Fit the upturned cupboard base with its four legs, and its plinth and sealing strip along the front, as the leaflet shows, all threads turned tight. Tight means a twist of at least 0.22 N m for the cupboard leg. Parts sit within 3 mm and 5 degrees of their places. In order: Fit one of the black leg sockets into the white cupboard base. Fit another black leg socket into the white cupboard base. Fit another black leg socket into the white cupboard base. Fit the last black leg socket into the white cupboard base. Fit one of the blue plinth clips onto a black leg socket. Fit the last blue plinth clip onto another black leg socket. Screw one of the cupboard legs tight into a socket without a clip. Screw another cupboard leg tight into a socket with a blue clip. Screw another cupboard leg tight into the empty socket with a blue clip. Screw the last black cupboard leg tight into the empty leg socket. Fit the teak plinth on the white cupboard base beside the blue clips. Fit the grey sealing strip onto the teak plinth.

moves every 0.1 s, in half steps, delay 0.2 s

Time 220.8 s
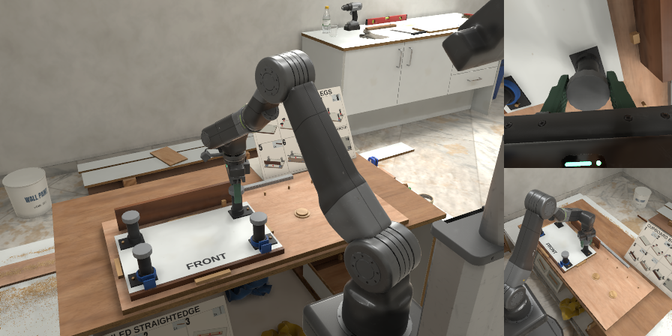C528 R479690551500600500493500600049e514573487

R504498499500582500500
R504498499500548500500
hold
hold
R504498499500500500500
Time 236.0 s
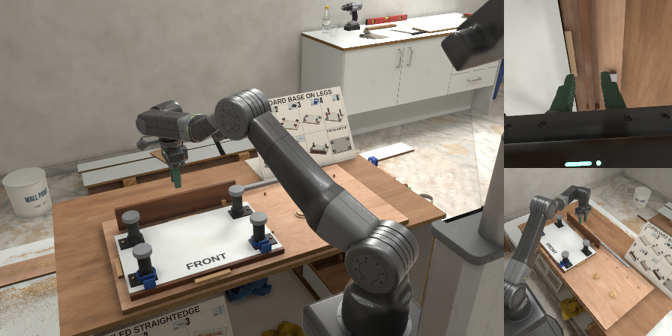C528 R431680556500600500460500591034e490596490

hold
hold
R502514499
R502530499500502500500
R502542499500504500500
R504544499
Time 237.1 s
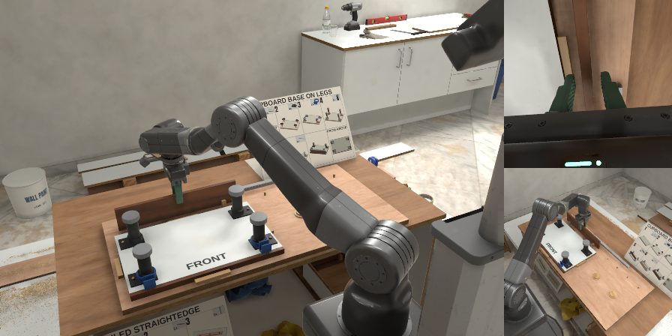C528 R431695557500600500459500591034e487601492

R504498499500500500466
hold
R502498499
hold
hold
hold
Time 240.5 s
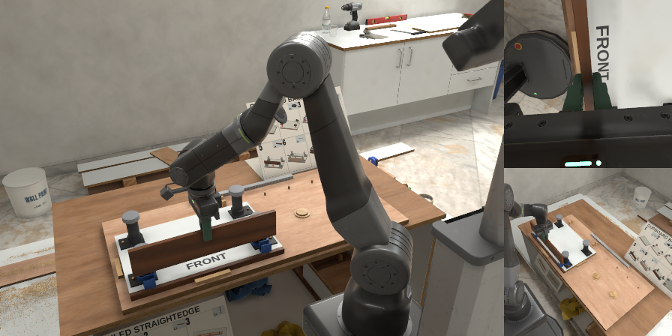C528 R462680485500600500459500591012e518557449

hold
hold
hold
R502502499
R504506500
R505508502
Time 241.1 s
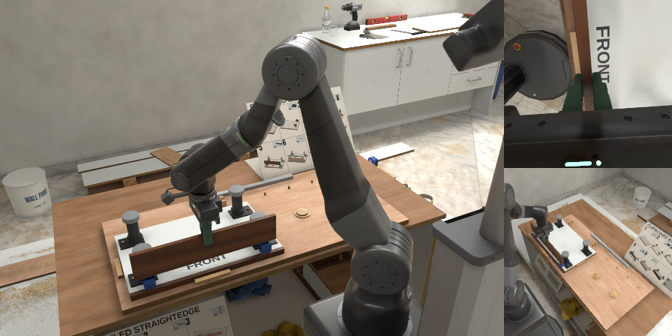C528 R462683486500600500459500591012e516557449

R504508500
R502508499
R502508499
R502508499
R502508499
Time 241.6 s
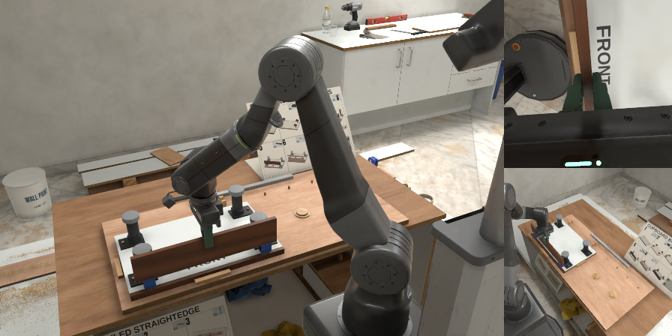C528 R462685486500600500459500591012e514558450

R502508499
R503508501
R504508500
R504508499
R502508499
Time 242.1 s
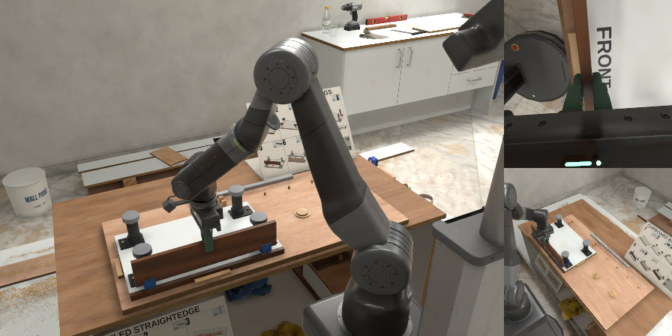C528 R462688486500600500459500591012e512560451

R502508499
hold
hold
R503500501500500500522
hold
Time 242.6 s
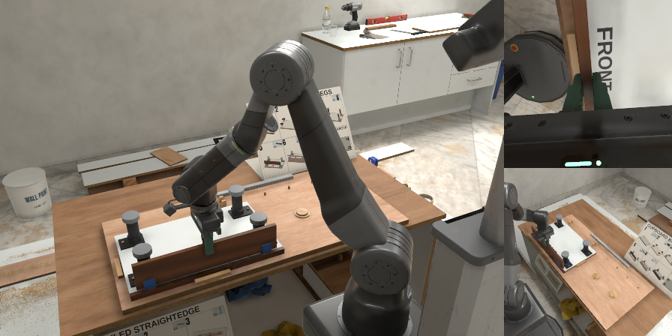C528 R462691486500600500459500591012e510561452

hold
hold
R504500499
hold
R502498499
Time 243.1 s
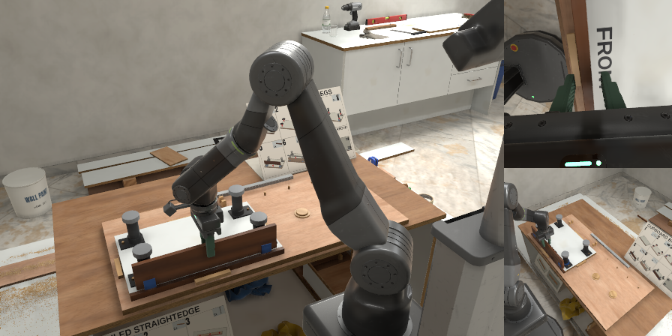C528 R462691486500600500459500591034e510561452

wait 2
R502480499
R503460501
R504436511
R508424529
R515430565
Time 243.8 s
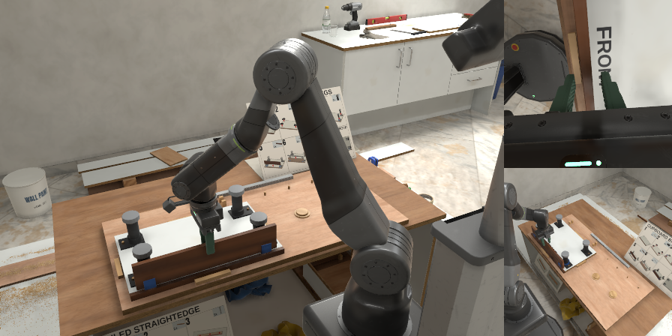C528 R462687486500600500459500591034e513559451

R521448601
R525468621
R525482626
R525492626
R526496628
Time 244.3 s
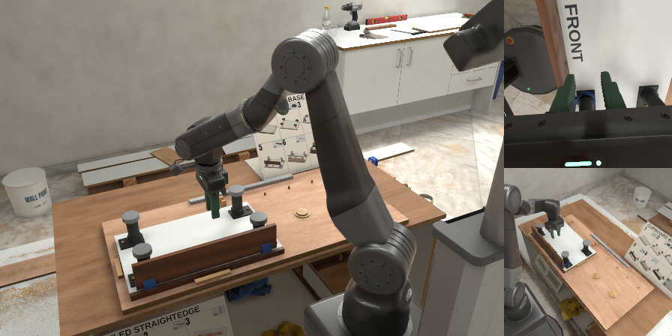C528 R466672506500600500459500591034e521557457

R527498627
R527498625
R525498626
R525500626
R527504625
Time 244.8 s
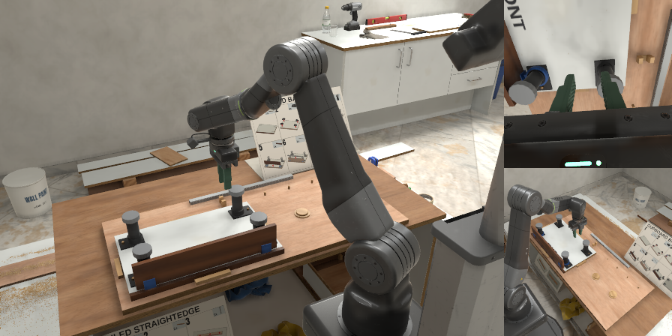C528 R472671537500600499459501591034e518564475

R526512623
R525526621
R523540616
R520558598
R516574578
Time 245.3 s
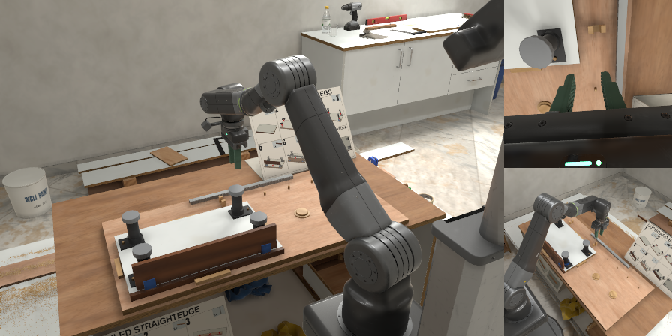C528 R479674575500600499459501591034e515580497

R511578549
R506572526
R501554508
R501536502
R502518499
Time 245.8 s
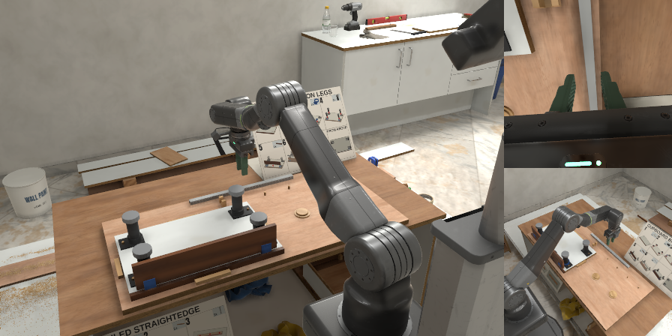C528 R482692593500600499459501591034e513599513

hold
hold
hold
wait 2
R499498496
hold
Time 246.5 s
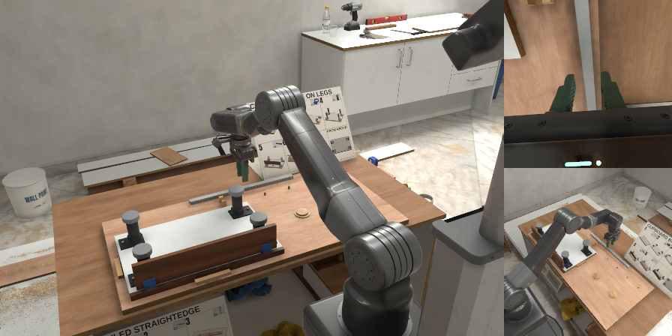C528 R483698594500600500459500591034e512602514

hold
R502498499
hold
R502500499
R502512499
R502526499
R501538497
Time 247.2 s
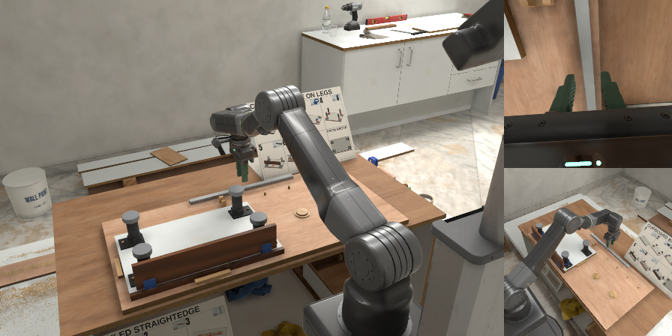C528 R482698594500600500459500591034e512602514

R501540497
R502534499
R502526499
R500512500
R501502497
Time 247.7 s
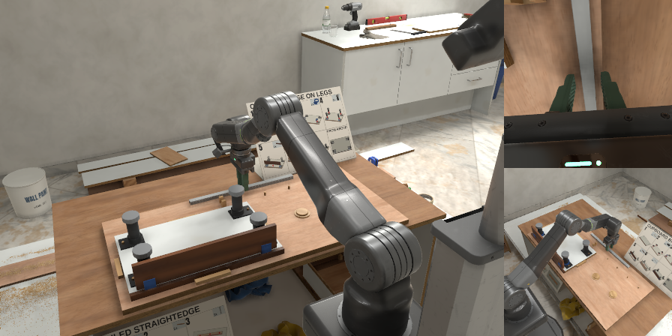C528 R482708594500600500459500591034e511606516

R501498497
R501498497500500500480
hold
hold
hold
hold
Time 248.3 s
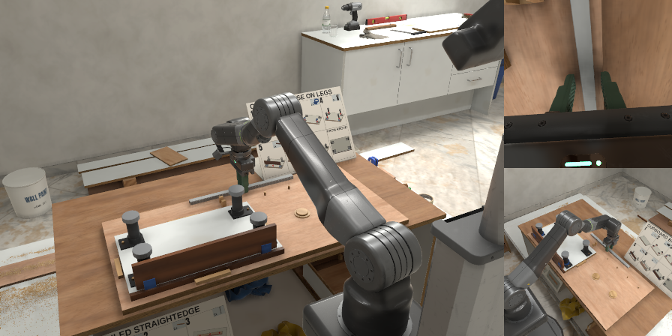C528 R482709594500600500459500591034e511607516

hold
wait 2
R502480499
R501458497
R500432494
R498414484
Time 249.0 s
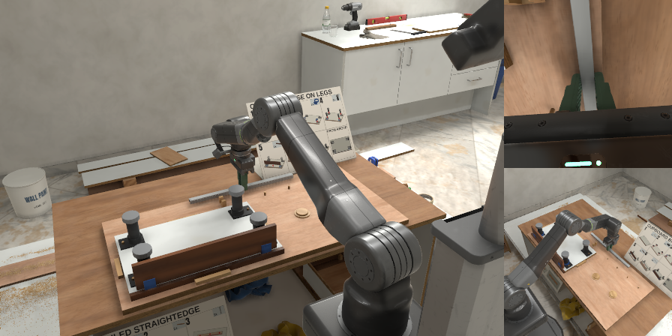C528 R482706594500600500459500591017e511606516

R494400464
R491396441
R486408417
R482430397
R479454383
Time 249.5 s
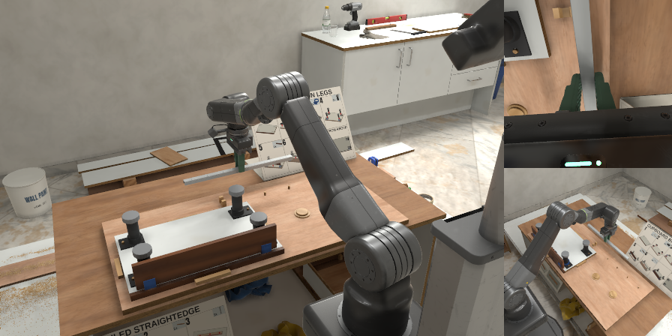C528 R481685587500600500459500591017e514591507

R477470378
R478484375
R477494373
R477498373
R477498373
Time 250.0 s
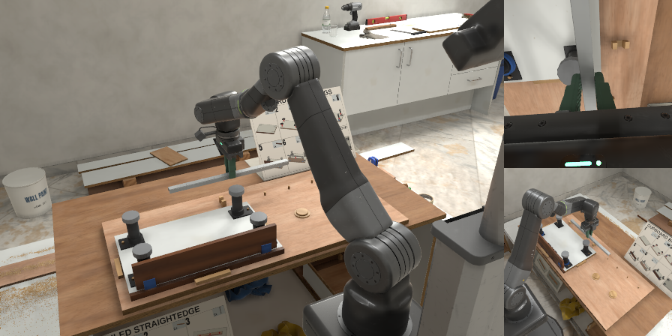C528 R474673553500600500459500591017e516571485

R479498373
R479498373
R479500373
R478502375
R480506381
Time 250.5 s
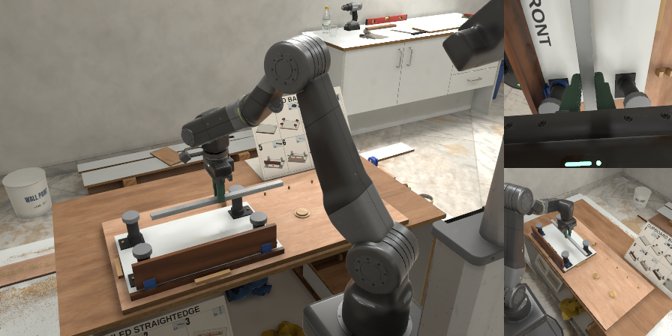C528 R468673518500600500459500591017e518560465

R481510389
R484516407
R488520427
R494524457
R499526481
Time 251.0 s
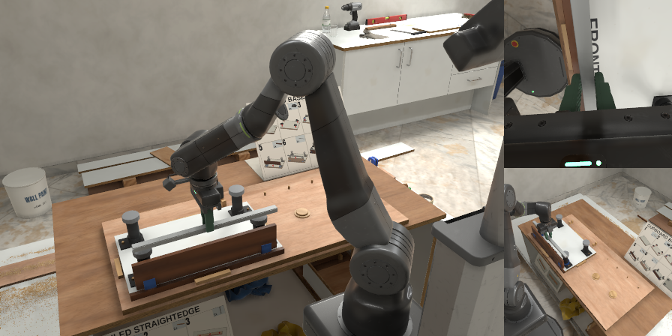C528 R463677489500600500459500591017e520556450

R500518496
hold
hold
hold
hold
hold
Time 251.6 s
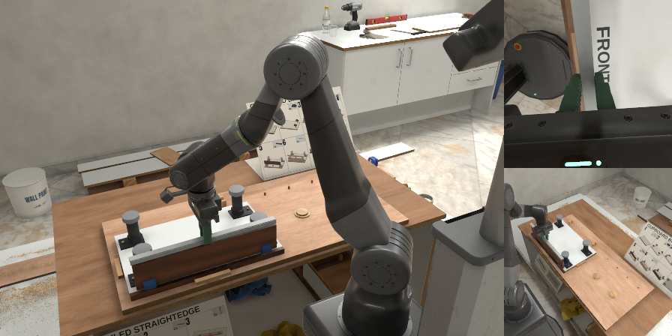C528 R462681485500600500459500591017e517557449

R503498501
hold
R504498500
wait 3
R503502501
R503506503
R503510503
R503510501
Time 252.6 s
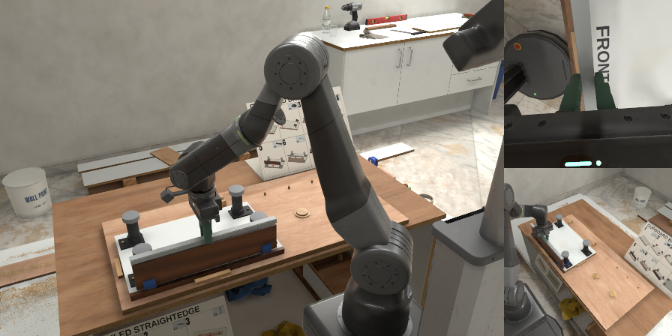C528 R462681485500600500459500591017e517557449

R502508499
R502508499
R504508499
R504508499
R502508499
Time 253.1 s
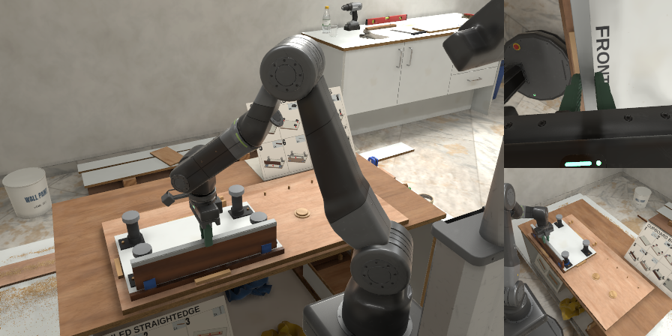C528 R462684486500600500459500591017e515558450

R503508501
hold
R502500499
hold
hold
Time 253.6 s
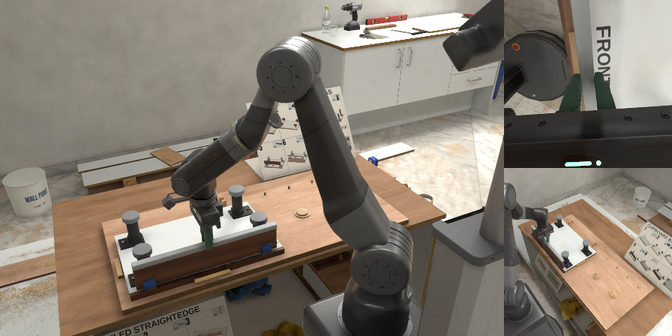C528 R462686486500600500459500591017e514559451

R502500499500502500517
hold
hold
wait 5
R503482501
R503462501501500502540
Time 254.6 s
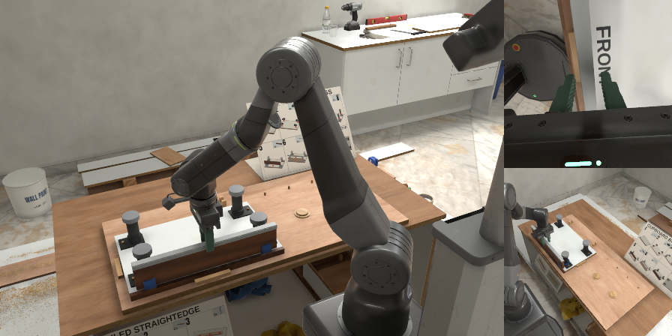C528 R462686486500600500460500592034e513559450

R504436499501500502540
R505418491500500500540
R510408481500500500540
R516408470500498500540
R521422461500500500523
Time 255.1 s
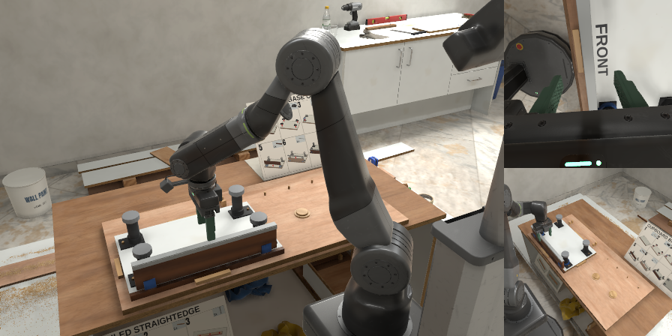C528 R463671485499600500460500592079e522555447

R520440459
R516460465499500498500
R512474476
R508488488
R505496496
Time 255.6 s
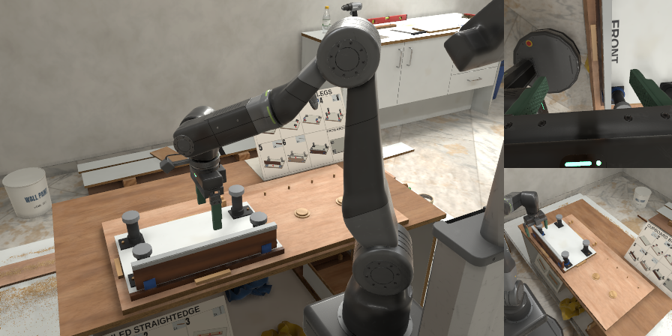C528 R467655475500600500460499592110e538549440

hold
hold
hold
hold
hold
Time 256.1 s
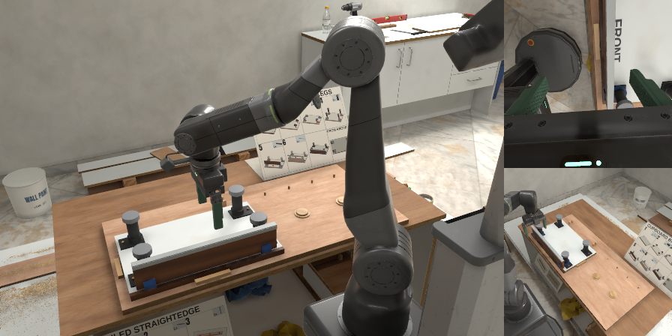C528 R467654474500600500460500592110e540549439

hold
hold
hold
hold
hold
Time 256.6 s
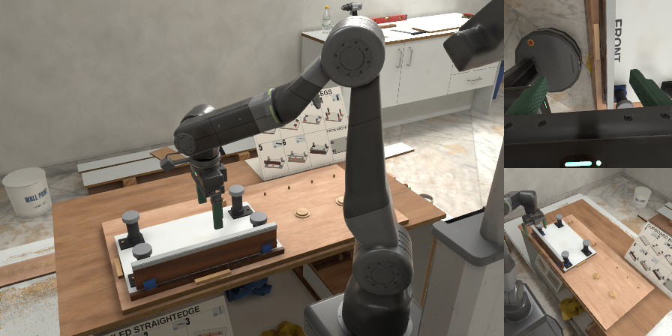C528 R467654474500600500460500592110e539549439

done
